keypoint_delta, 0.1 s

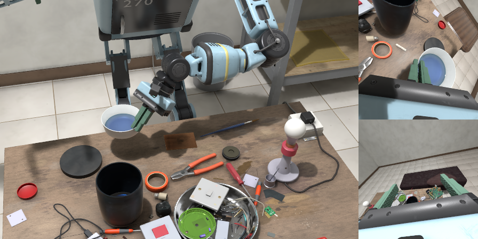R -347 457 862, 38 28 -88, -92 2 -40, 110. L -94 889 949, -52 75 -41, -77 -21 60, 5. Camera 1021, 2 67 74, 100 -3 0

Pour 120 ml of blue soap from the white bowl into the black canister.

R500500500 L504537504497500506489499510
